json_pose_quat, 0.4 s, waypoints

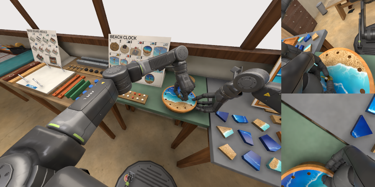R 537 -104 825, 7 83 -55, -4 -55 -83, 7, tips 15 36 123, 19 58 126, 3 58 125, -13 61 121, -27 55 109. L 536 -22 827, 0 0 -100, 71 71 -1, 4, tips 20 -33 106, 18 -59 108, 6 -45 63, -10 -42 57, -22 -41 51. Base. Camera 161 30 1253, 59 29 -75, 37 -93 -7
{"right": {"position": [0.537, -0.104, 0.825], "rotation": [0.473, -0.880, 0.035, -0.021], "gripper": 0.007, "thumb": [0.015, 0.036, 0.123], "index": [0.019, 0.058, 0.126], "middle": [0.003, 0.058, 0.125], "ring": [-0.013, 0.061, 0.121], "little": [-0.027, 0.055, 0.109]}, "left": {"position": [0.536, -0.022, 0.827], "rotation": [0.002, -0.383, -0.924, 0.002], "gripper": 0.004, "thumb": [0.020, -0.033, 0.106], "index": [0.018, -0.059, 0.108], "middle": [0.006, -0.045, 0.063], "ring": [-0.010, -0.042, 0.057], "little": [-0.022, -0.041, 0.051]}, "base": [0.000, 0.000, 0.000]}

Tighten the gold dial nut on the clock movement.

{"right": {"position": [0.536, -0.104, 0.824], "rotation": [0.471, -0.881, 0.034, -0.018], "gripper": 0.000, "thumb": [0.015, 0.063, 0.111], "index": [0.020, 0.039, 0.118], "middle": [0.004, 0.047, 0.120], "ring": [-0.012, 0.056, 0.120]}, "left": {"position": [0.536, -0.022, 0.826], "rotation": [0.002, -0.382, -0.924, 0.000], "gripper": 0.006, "thumb": [0.020, -0.031, 0.106], "index": [0.018, -0.060, 0.108], "middle": [0.006, -0.045, 0.062], "ring": [-0.010, -0.041, 0.057], "little": [-0.021, -0.041, 0.051]}, "base": [-0.001, 0.000, 0.000]}
